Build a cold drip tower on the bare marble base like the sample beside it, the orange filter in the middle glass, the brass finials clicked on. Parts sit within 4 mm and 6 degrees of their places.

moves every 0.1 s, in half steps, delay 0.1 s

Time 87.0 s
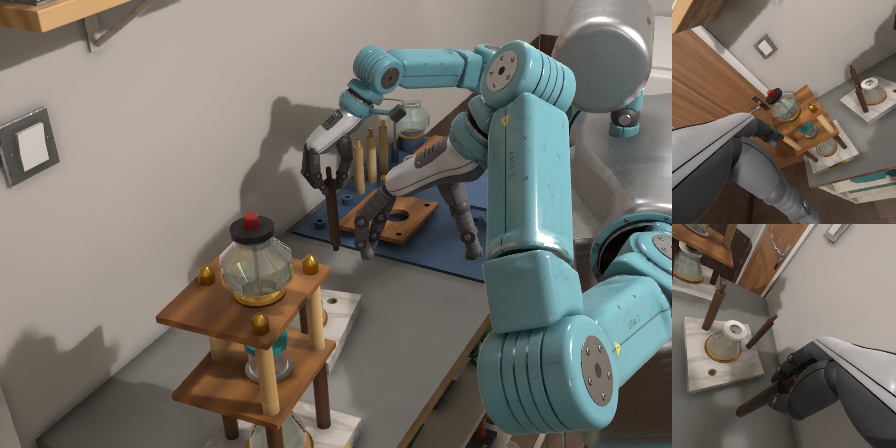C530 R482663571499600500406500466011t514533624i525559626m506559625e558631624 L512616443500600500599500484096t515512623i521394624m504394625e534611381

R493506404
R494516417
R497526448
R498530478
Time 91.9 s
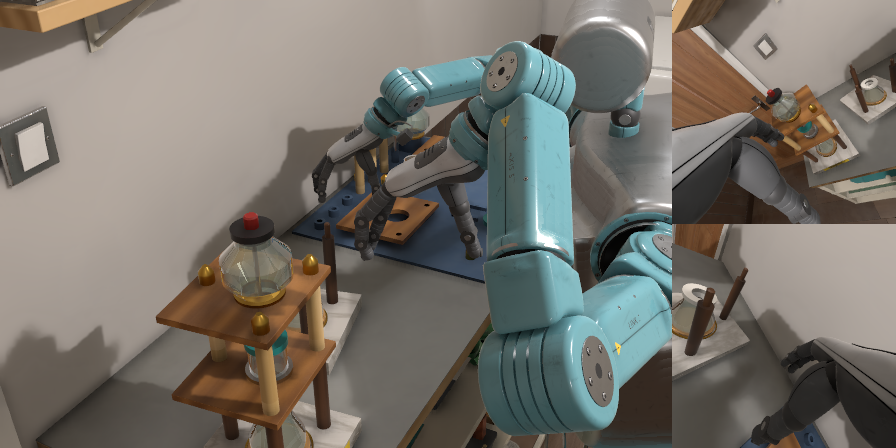C530 R491678595499600499401499512087t515496625i524598626m507598625e580635632 L512616443500600500599500484096t515512623i521394624m504394625e534611381

R523546600502530499500
R524546602502532499500
R524544602502532499500
R522546594502528499500
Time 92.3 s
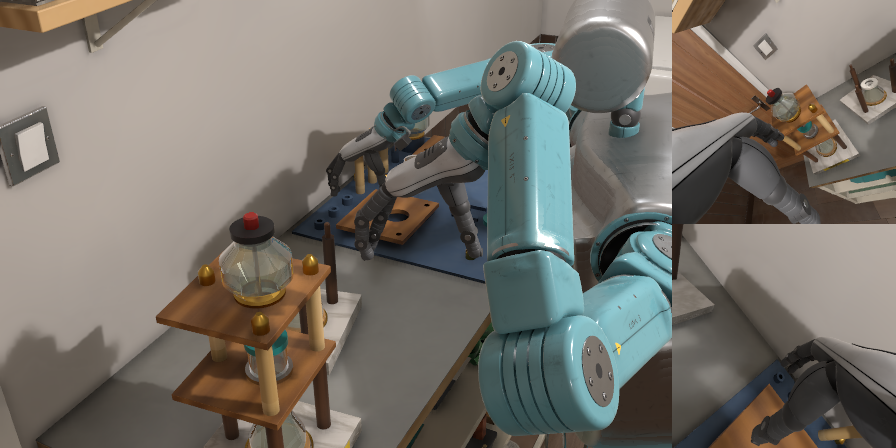C530 R497688616499600500406500534087t515496625i524598626m507598625e590635634 L512616443500600500599500484096t515512623i521394624m504394625e534611381

R521552585500526500500
R516552565500520500500
R508546533502510499500
R502532511502504499500
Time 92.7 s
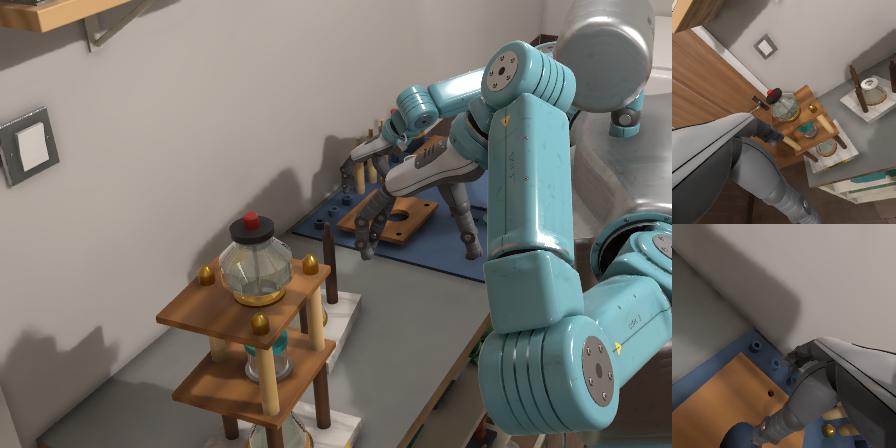C530 R500697632500600500413500549087t515496625i524598626m507598625e593635634 L513616443500600500599500484096t515512623i521394624m504394625e534611381

hold
hold
hold
hold
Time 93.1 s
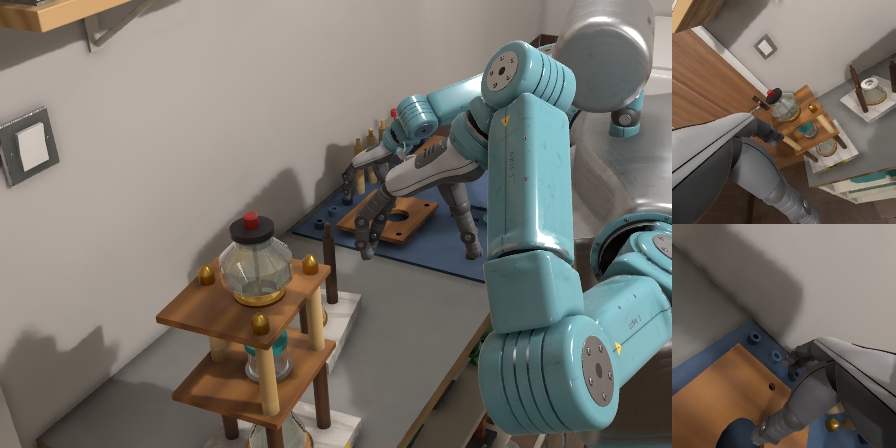C530 R501701633500600500413500550087t515496625i524598626m507598625e592636634 L513616443500600500599500484096t515512623i521394624m504394625e534611381

R499516498t500502500i500498500m500497500
R499532498t500504500i500496500m500495500
R500536500t500504500i500496500
R500528500t500504500i500496500m500495500
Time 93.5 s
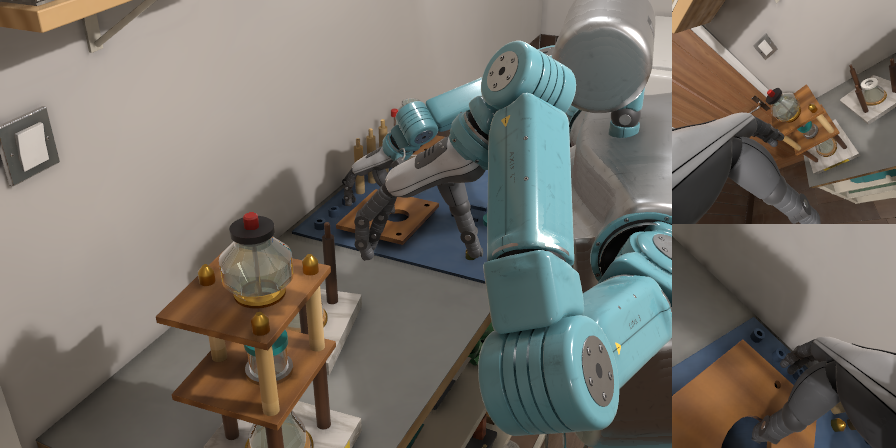C530 R501705633500600500413500550081t515498625i524595626m507594625e591637634 L512616443500600500599500484096t515512623i521394624m504394625e534611381

R500516500t500504500i500496500m500495500
Rt500504500i500496500m500495500
Rt500503500i500496500m500495500
Rt500503500i500496500m500495500
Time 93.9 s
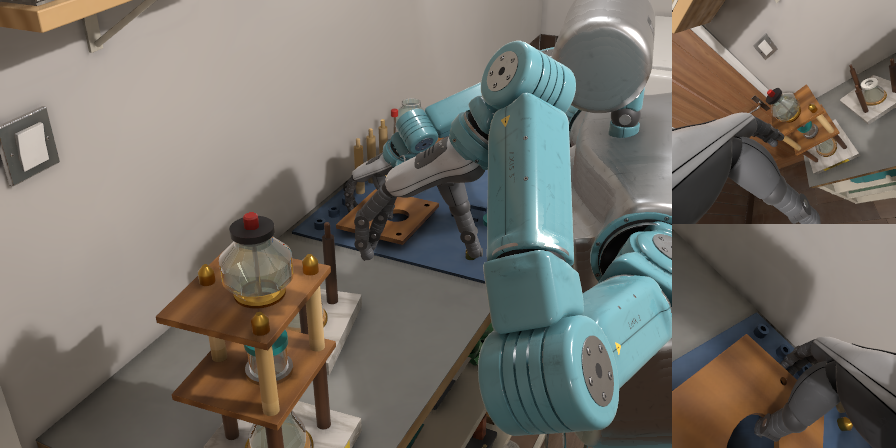C530 R501708633500600500413500550070t515503625i524589626m507588625e591638634 L512616443500600500599500484096t515512623i521394624m504394625e534611381

Rt500503500i500496500m499500500
Rt500499500i500496500m500501500
Rt499500500i500501500m500499500
Rt500510500i499496500m500494499
R500496500t501522499i499491500m500489499
R500480500t502528498i499487500m500486498
R500458500
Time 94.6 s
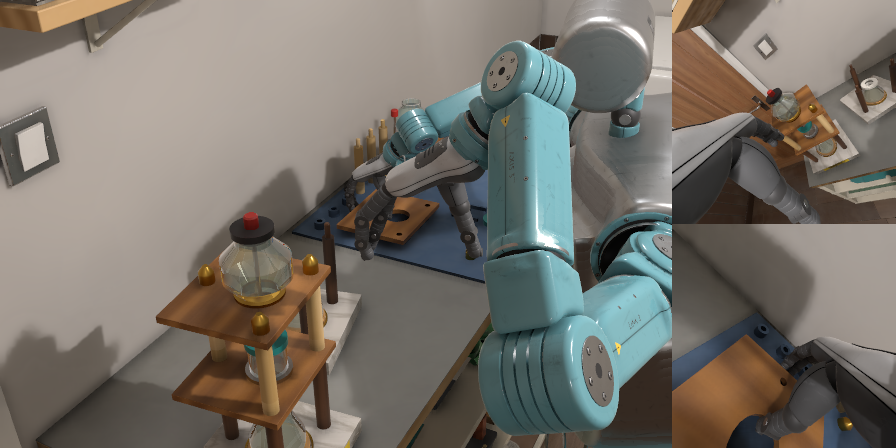C530 R501708633500600500413500550066t515505625i524587626m506586625e591638634 L512616443500600500599500484096t515512623i521394624m504394625e534611381

R500432500t501527497i499486499m499485497
R498410497
R491400482498498501500
R482398466500496500500t501528497m500486498
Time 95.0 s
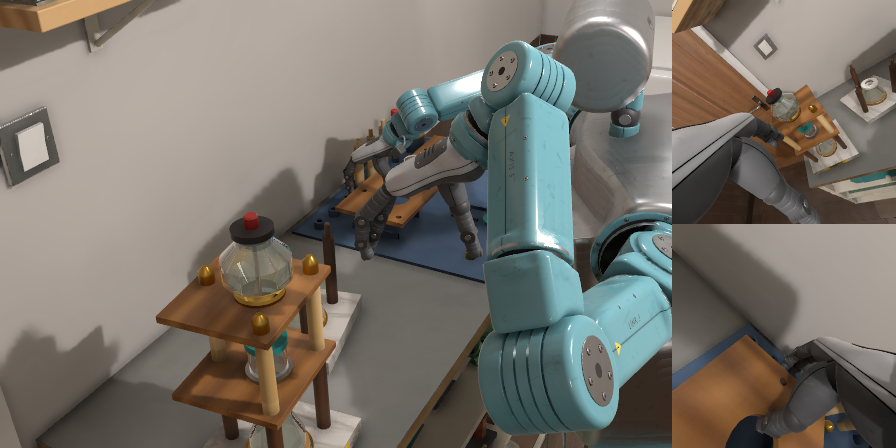C530 R500695633500600500413500550065t515506625i523586626m506586625e593635634 L512616443500600500599500484096t515512623i521394624m504394625e534611381

R472408447500496500500e464488498
R463422431499494498500e446490495
R457436421499494498500e428494490
R452448412500494500500e421498485
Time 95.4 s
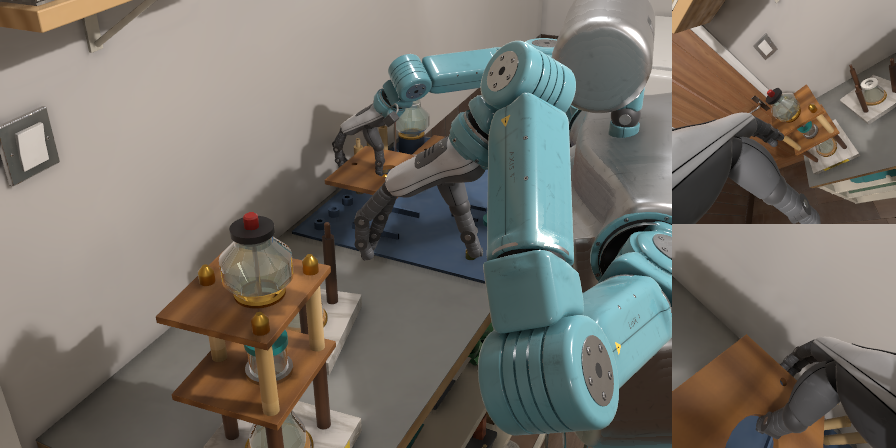C530 R494674620500600500412500547065t515505625i523585626m506585625e583632633 L512616443500600500599500484096t515512623i521394624m504394625e534611381

R449458407500494500500e415498479
R449464404500492500500e414496473
R449470404500492500500e414494466
R449470404500494500500e415492460
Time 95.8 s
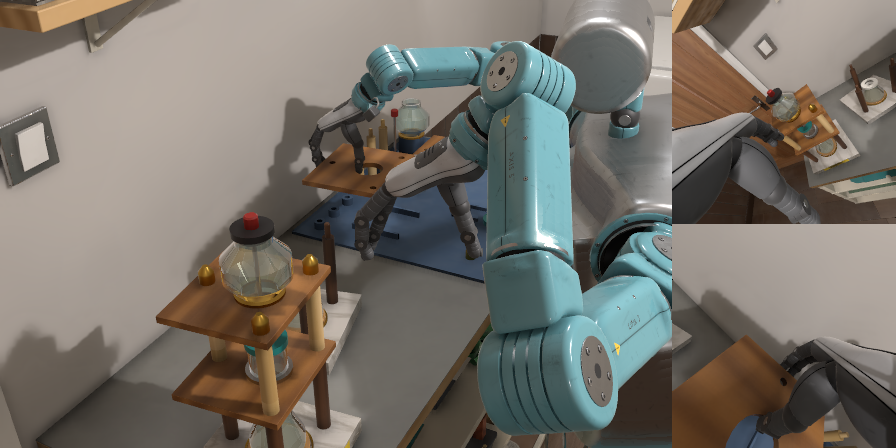C530 R484666603500600500410500543065t515505625i523585626m506585625e569632629 L512616443500600500599500484096t515512623i521394624m504394625e534611381

R448472403500494500500e416490453
R448474403500492500500e419488446
R448472403498492501500e422486440
R449470404498494501500e426484435
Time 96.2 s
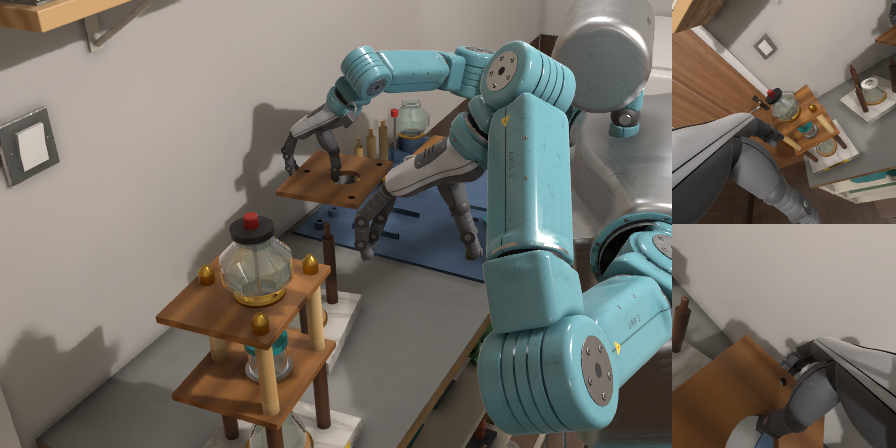C530 R473660582500600500407500538065t515505625i523585626m506585625e551630619 L512616443500600500599500484096t515512623i521394624m504394625e534611381

R449472404500492500500e432480429
R449472404500492500500
R449472404500492500500
R450478406500494500500
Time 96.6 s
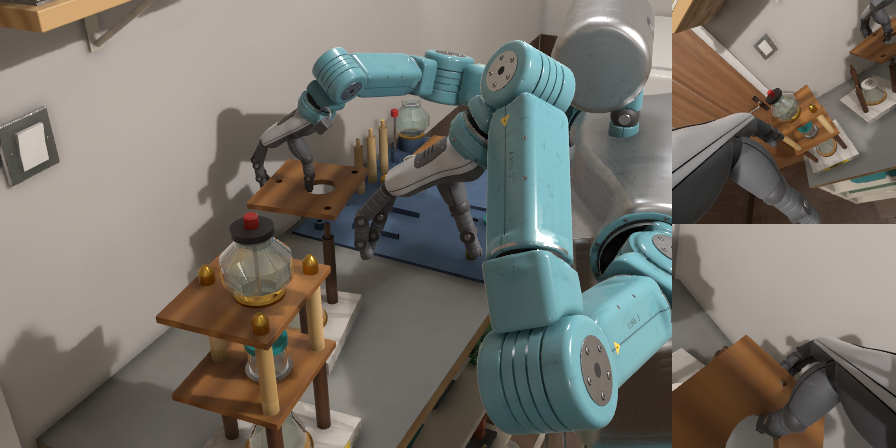C530 R461653559500600500405500532065t515505625i523585626m506585625e532625599 L512616443500600500599500484096t515512623i521394624m504394625e534611381

R457508416498494501500
R465536435
R480548463501496502500
R492542486
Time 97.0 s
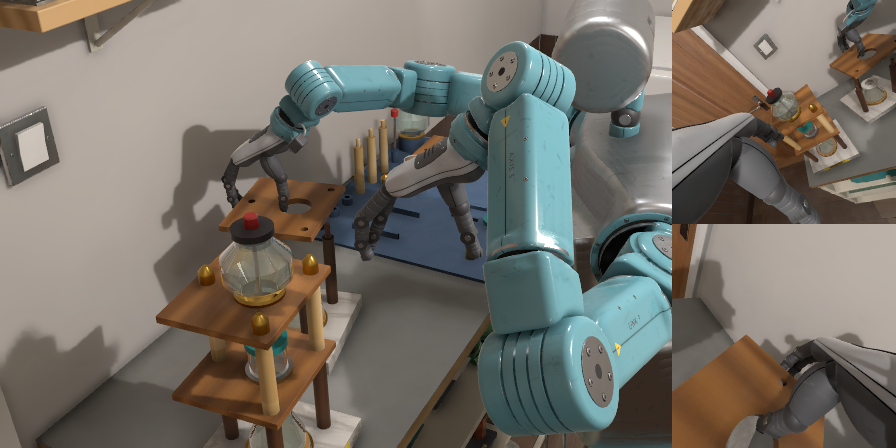C530 R453655544500600500404500529065t515505625i523585626m506585625e526625588 L512616443500600500599500484096t515512623i521394624m504394625e534611381

R499524498
hold
hold
R497506499496502498500e500496500
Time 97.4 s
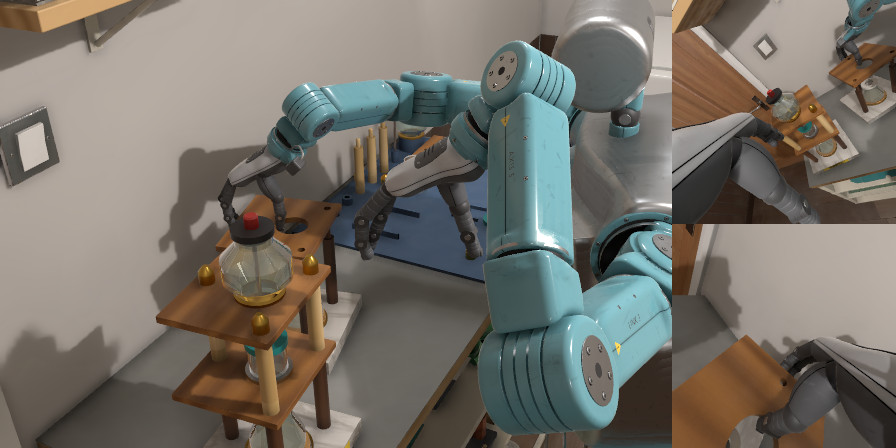C530 R452661542500600500404499528065t515505625i523585626m506585625e526628587 L512616443500600500599500484096t515512623i521394624m504394625e534611381

R496514500
R497516499
R500514500499500498500
R500508500
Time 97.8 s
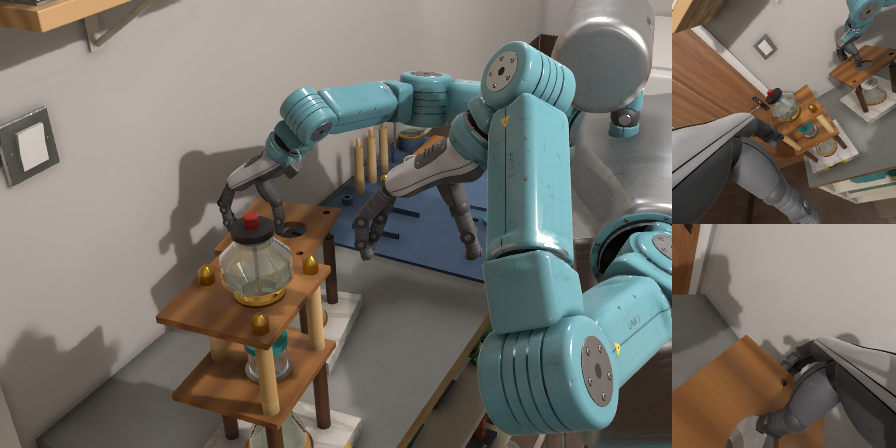C530 R451664542501600499404501529065t515505625i523585626m506585625e526629587 L512616443500600500599500484096t515512623i521394624m504394625e534611381

hold
hold
hold
R500504500
R500508500
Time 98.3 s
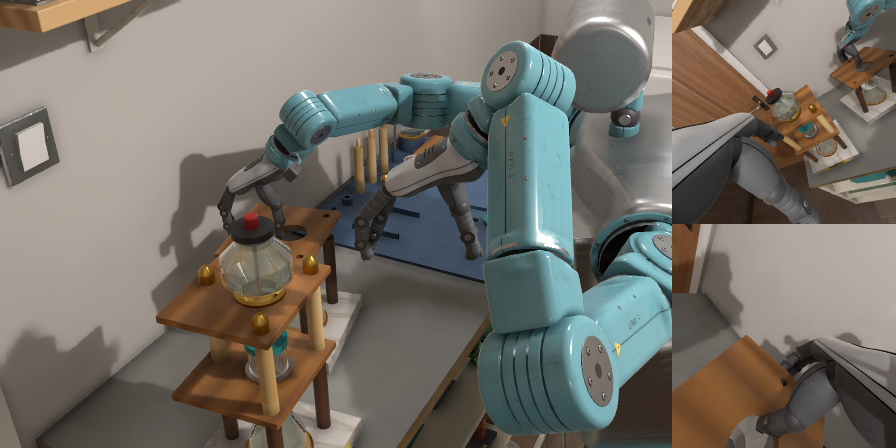C530 R451665542501600499404501529065t515505625i523585626m506585625e526630587 L512616443500600500599500484096t515512623i521394624m504394625e534611381

R500510500
R501510502
R501510502
R500508500
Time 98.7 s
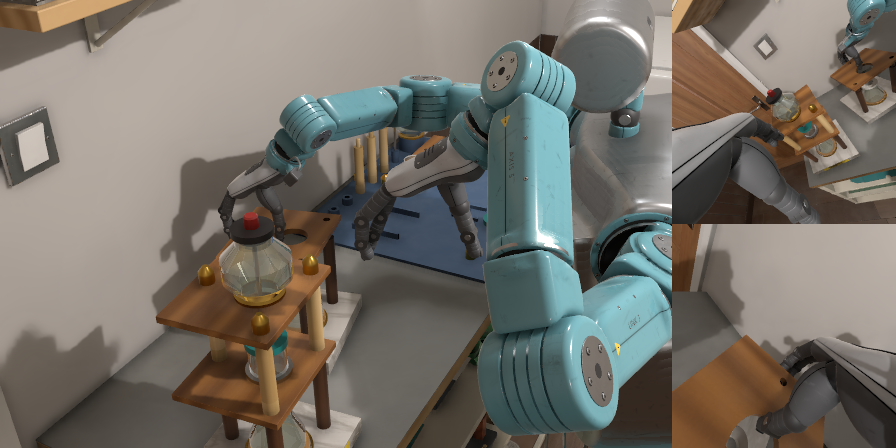C530 R451667542501600499404501529065t515505625i523585626m506585625e526631587 L512616443500600500599500484096t515512623i521394624m504394625e534611381

R500504500
hold
hold
R500508500
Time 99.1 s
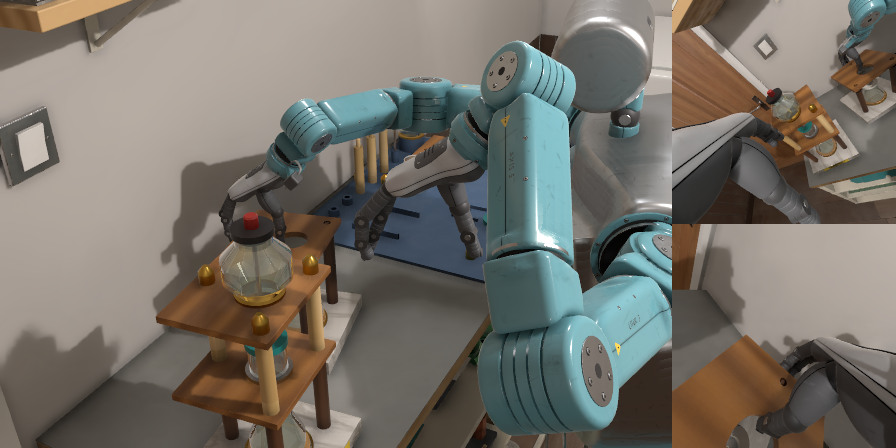C530 R451668542501600499404501529065t515505625i523585626m506585625e526631587 L512616443500600500599500484096t515512623i521394624m504394625e534611381

R500516500
R500518500
R499516498
R500512500
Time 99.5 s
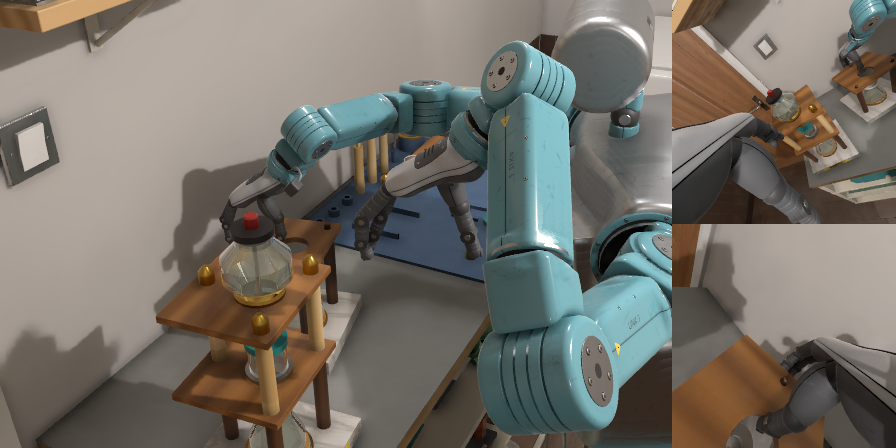C530 R451672542501600498404501529065t515505625i523585626m506585625e526633587 L512616443500600500599500484096t515512623i521394624m504394625e534611381

R500508500
R500504500
hold
hold
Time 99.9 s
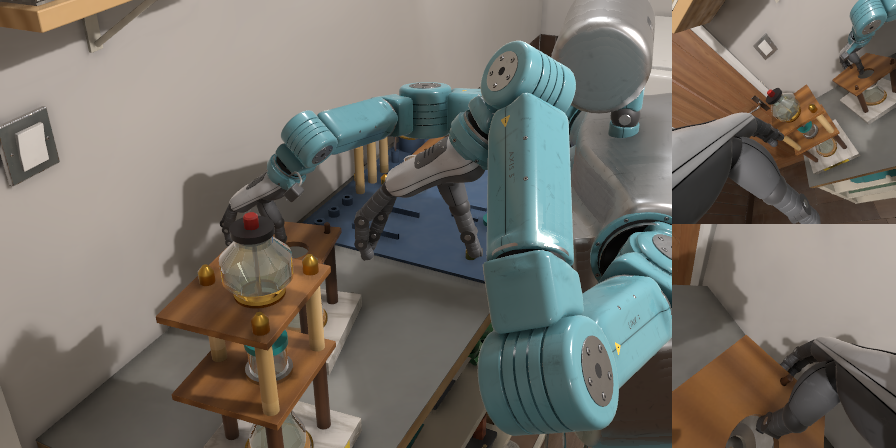C530 R451673542501600499404501529065t515505625i523586626m506586625e526634587 L512616443500600500599500484096t515512623i521394624m504394625e534611381

R500502500500500500500t500514500i500494500m500493500
Rt501500500i500499500m500499500
Rt500499500i500501500m500501500
Rt500499500i500502500m500502500
Rt500499500i500502500m500502500
Rt500498500i500503500m500503500
Rt500495500i500506500m500507500
Rt500496500i500506500
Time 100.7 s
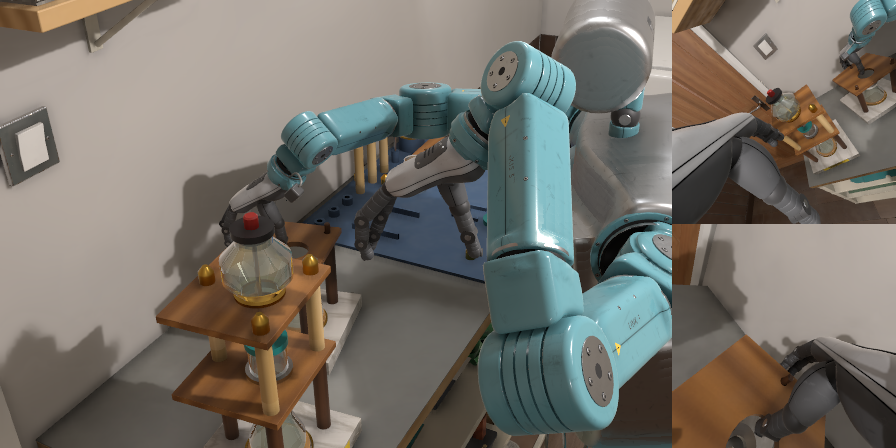C530 R451673542501600499404501529071t515502625i524588626m506588625e526634587 L512616443500600500599500484096t515512623i521394624m504394625e534611381

Rt500498500
hold
R500488500
R502468499
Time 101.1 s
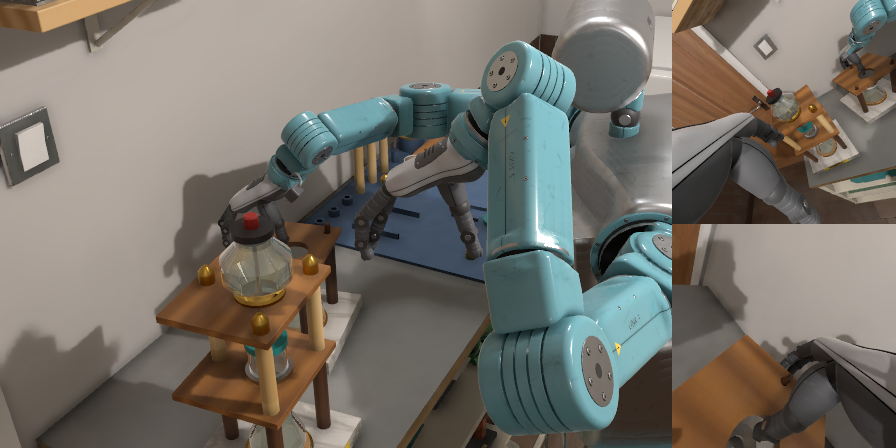C530 R451673542501600499404501529081t515498625i524594626m506594625e526634587 L512616443500600500599500484096t515512623i521394624m504394625e534611381

R509450511t500504500i500496500m500495500
R520436533
R535446558500498500500t500504500m500495500e528472558
R547470579t500504500i500497500
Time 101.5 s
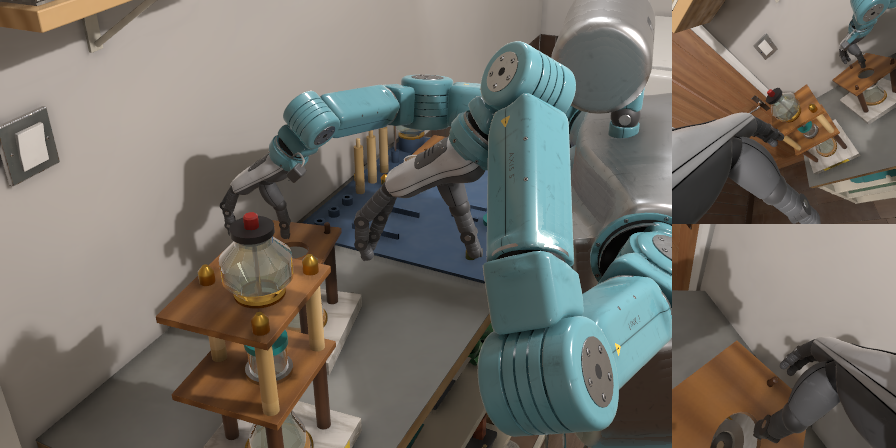C530 R454662546500600498404501529074t515502625i524591626m506590625e529629594 L512616443500600500599500484096t515512623i521394624m504394625e534611381

R555498591502498499500t500506500m500497500
R557514594502498499500t500501500i500499500m500499500
R557520594500496500500t500506500i500498500m500496500
R556520592t500499500i500499500m500501500e579510576
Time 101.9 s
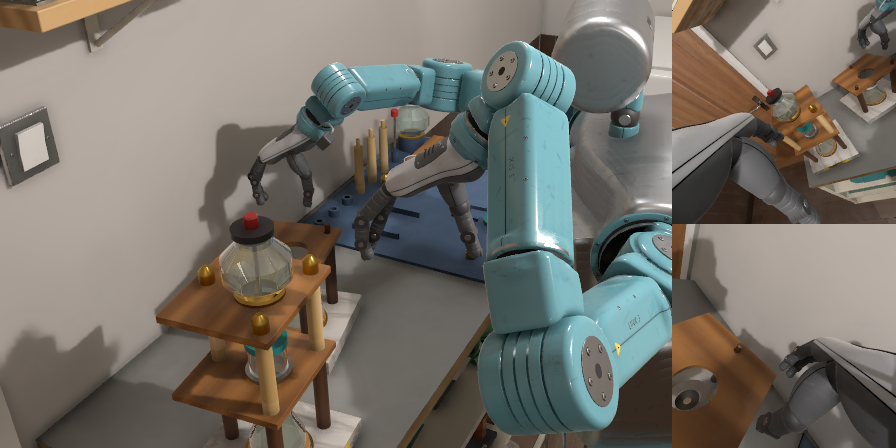C530 R464661563500600499404500527067t515506625i524589626m506588625e538630608 L512616443500600500599500484096t515512623i521394624m504394625e534611381

R557520591m500501500
R557520591501498497500i500501500
R556522592502496499500
R556520592
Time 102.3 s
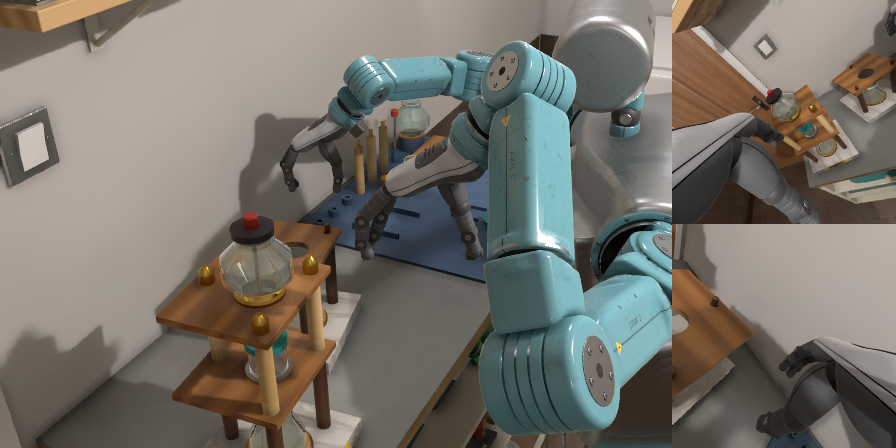C530 R477666583500600499403500525067t515506625i524588626m506588625e556633623 L513616443500600500599500484096t515512623i521394624m504394625e534611380

R556520592500498500500
R556518592499498498500
R557520594500498500500
R556520592500498500500
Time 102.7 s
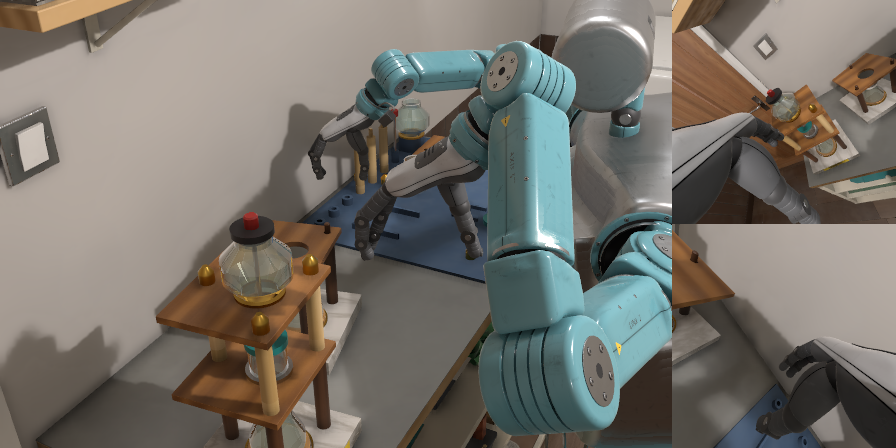C530 R489670603500600499403500523068t515505625i524588626m506588625e576633632 L513616443500600500599500484096t515512623i521394624m504394625e534611380

R556520592502498499500
R556520592502498499500
R557520591500496500500
R557520591
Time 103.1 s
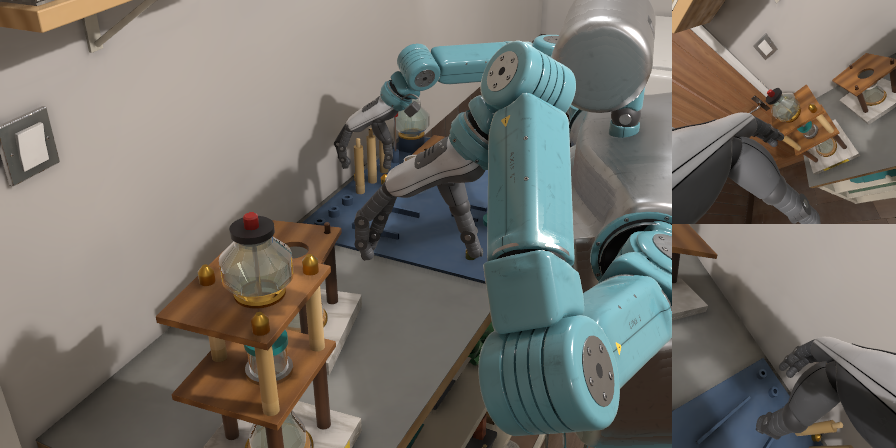C530 R501674623500600500402500522068t515505625i524589626m506588625e596631634 L512616443500600500599500484096t515512623i521394624m504394625e534611380

R557520594500498500500
R557520594e551492495
R556520592500498500500
R556520592
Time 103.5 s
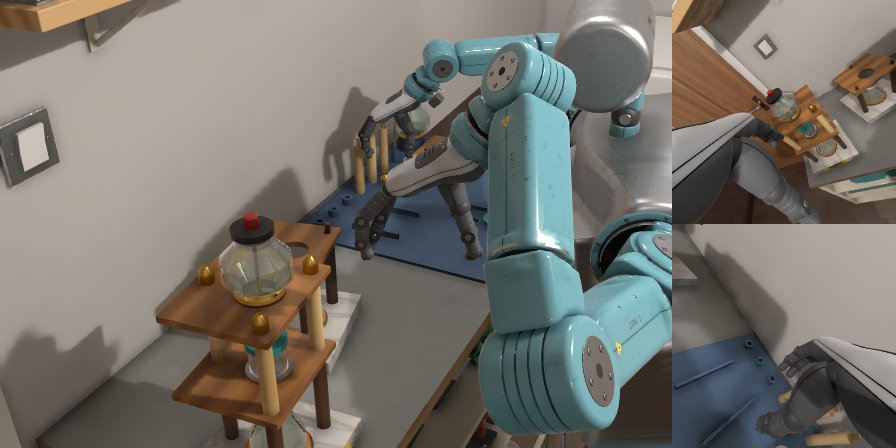C530 R513679643500600500402500520068t515505625i524589626m506588625e609628633 L512616443500600500599500484096t515512623i521394624m504394625e534611380

R554524589502498499500
R549532581502496499500
R536538560
R520538533
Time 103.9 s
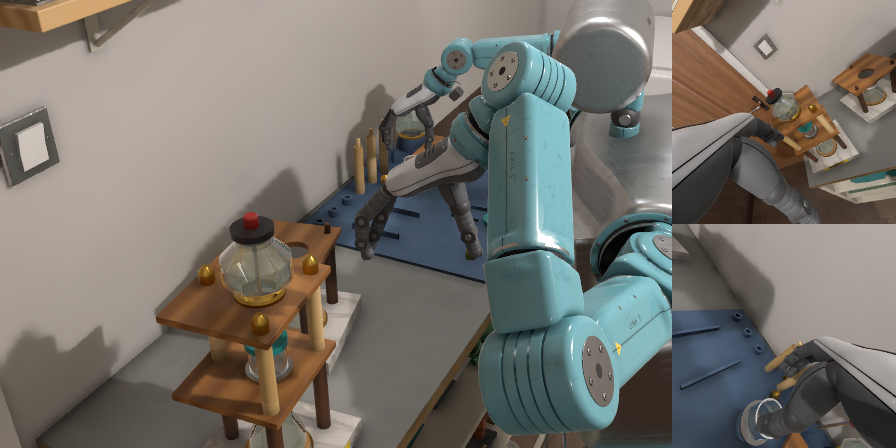C530 R525684662500600500402500518068t515505625i524589626m506588625e614627632 L513616443500600500599500484096t515512623i521394624m504394625e534611381

R507528512
R502514503
hold
hold
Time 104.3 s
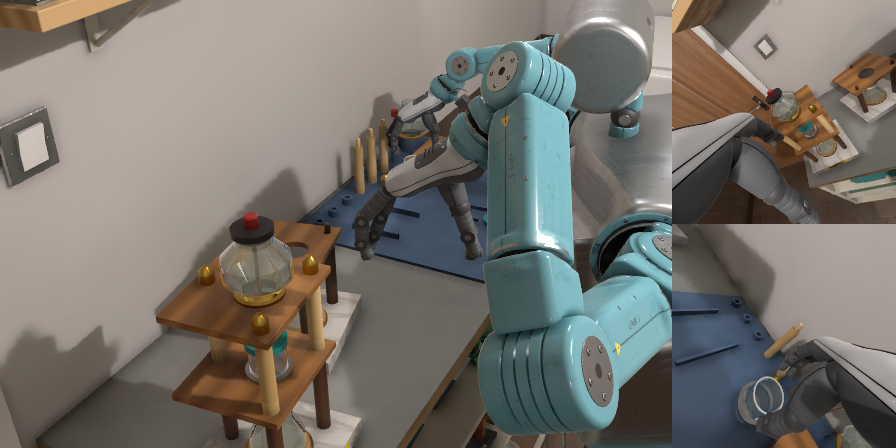C530 R527690666500600500402500517068t515505625i524589626m506588625e614627632 L512616443500600500599500484096t515512623i521394624m504394625e534611381

hold
R499516498t500504500i500496500m500495500
R498532497
R499534498t500504500i500496500m500495500
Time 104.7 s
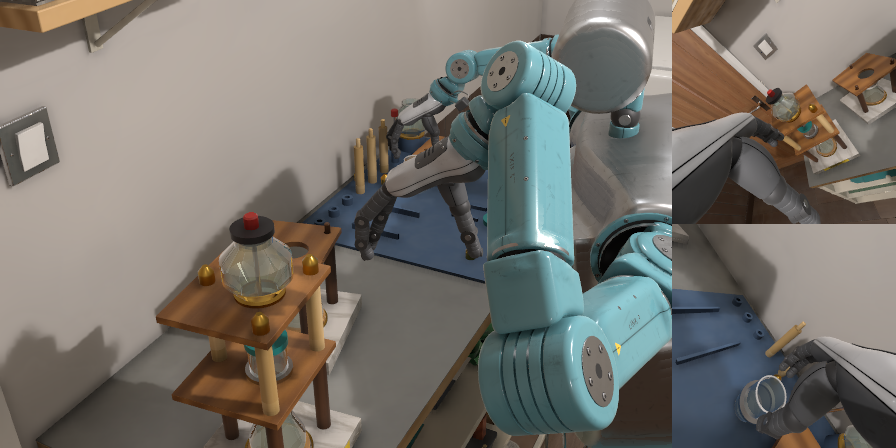C530 R527692666500600500401500517064t515507625i524587626m506586625e614627632 L513616443500600500599500484096t515512623i521394624m504394625e534611381

R500528500t500504500i500496500m500495500
R500516500t500504500i500496500m500495500
Rt500504500i500496500m500495500
Rt500504500i500495500m500495500
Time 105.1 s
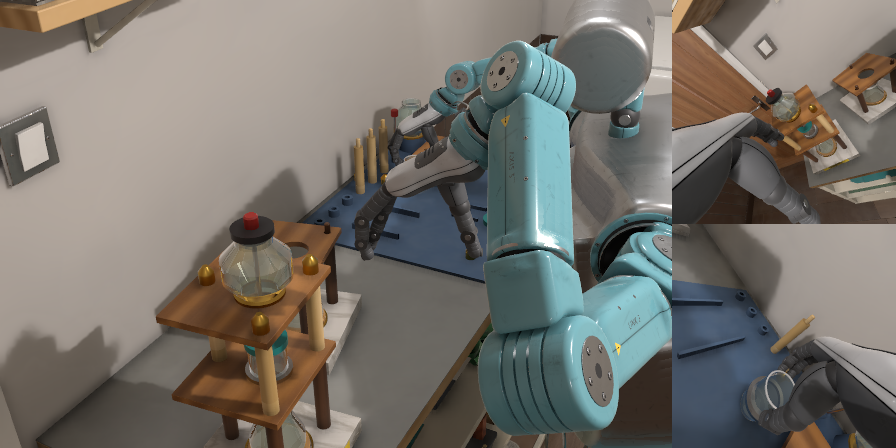C530 R527697666500600500401500517053t515512625i524581626m506579626e612628633 L512616443500600500599500484096t515512623i521394624m504394625e534611381

Rt500504500i500495500m500495500
Rt500504500i500495500m500495500
Rt500499500i500494500m500499500
Ri500494500
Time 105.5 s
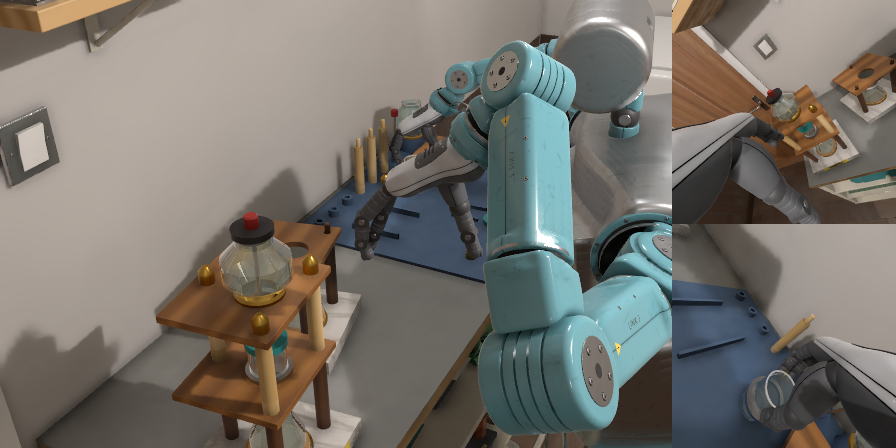C530 R527697666500600500401500517047t516513625i524576626m506576626e612628633 L512616443500600500599500484096t515512623i521394624m504394625e534611381

Rt500505499i500498499m500497499
R502496499t500513498i500497499m500494498
R502480499t501519498i499495499m500492498
R498460497t501517498i499493499
